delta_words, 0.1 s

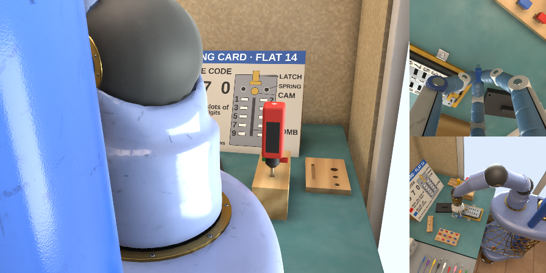R -128 346 760, -2 100 0, 22 0 98, 4, tips 0 -10 145, 11 6 145, -6 4 144. Base. Camera 1197, -1 36 93, 100 4 0

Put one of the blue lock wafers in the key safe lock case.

R right 37 down 1 near 33 tipnear 1 cw 14 close 4t500510495i489490493m507496496
